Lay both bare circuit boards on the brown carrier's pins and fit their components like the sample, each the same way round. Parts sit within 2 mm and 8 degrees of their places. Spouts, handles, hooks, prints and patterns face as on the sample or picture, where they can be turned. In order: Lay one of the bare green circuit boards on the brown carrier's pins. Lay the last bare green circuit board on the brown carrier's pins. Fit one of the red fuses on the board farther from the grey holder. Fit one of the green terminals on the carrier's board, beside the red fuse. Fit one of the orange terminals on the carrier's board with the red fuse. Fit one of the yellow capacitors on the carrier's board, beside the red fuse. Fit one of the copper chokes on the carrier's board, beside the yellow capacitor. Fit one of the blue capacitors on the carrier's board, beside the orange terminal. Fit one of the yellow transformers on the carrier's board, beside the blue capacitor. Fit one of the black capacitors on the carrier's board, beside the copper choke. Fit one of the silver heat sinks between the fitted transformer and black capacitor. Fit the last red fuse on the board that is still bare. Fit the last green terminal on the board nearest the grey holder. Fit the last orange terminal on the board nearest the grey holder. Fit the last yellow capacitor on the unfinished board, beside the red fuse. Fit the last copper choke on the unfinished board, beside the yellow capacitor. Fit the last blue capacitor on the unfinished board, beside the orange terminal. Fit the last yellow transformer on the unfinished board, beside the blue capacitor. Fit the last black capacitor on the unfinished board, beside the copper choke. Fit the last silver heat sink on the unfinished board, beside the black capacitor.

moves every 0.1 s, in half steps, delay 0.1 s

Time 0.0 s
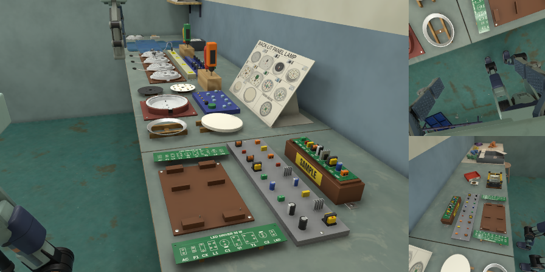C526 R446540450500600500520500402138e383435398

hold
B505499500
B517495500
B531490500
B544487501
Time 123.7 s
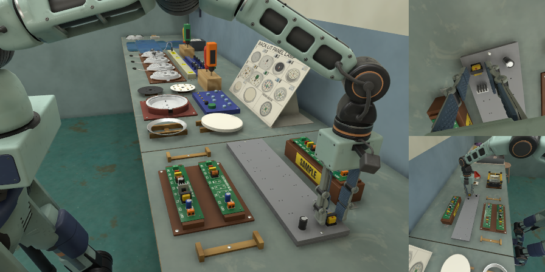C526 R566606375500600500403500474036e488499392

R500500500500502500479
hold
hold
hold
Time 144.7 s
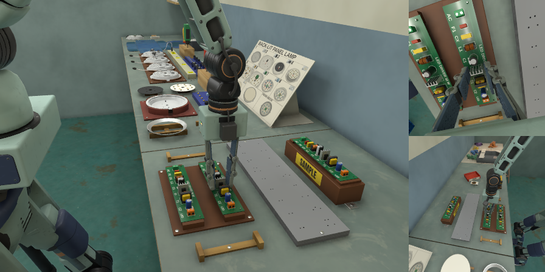C526 R510605404500600500597500525031e467460386

R500460500500500500540
R498436499500500500540
R497418497500500500540
R493408491500500500540
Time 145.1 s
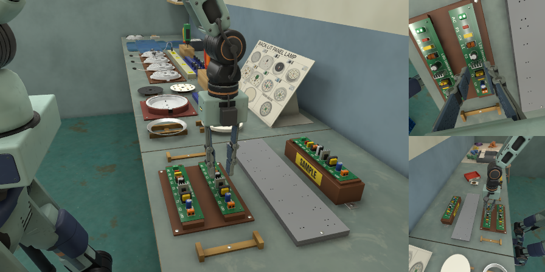C526 R510595403500600500597499525031e461455386

R487416486500500500540
R480438481500500500540
R481462479499500502540
R484484482499500502540
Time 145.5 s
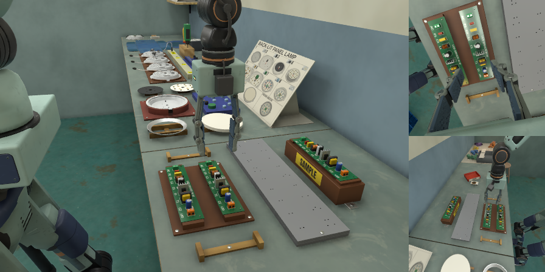C526 R507578400501600500597499525067e448445382

R490496489499500502540
R495500496500500500540
R499500497500500500536
hold
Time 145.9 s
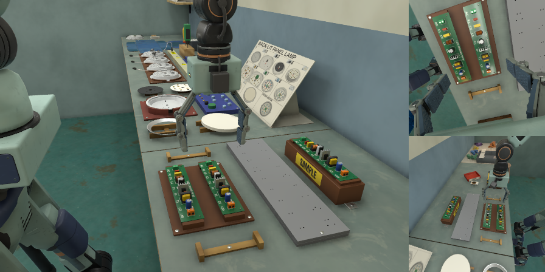C526 R505577398501600500597499525123e445443381

hold
hold
hold
hold
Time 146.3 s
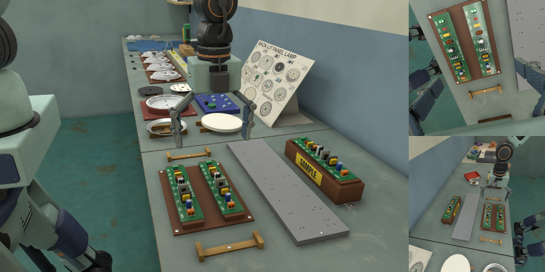C526 R505577398501600500597499525138e445443381

hold
hold
hold
hold
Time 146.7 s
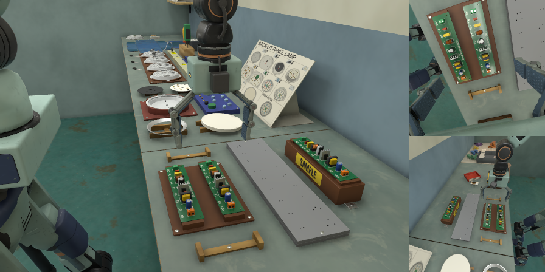C526 R505577398501600500597499525138e445443381

done
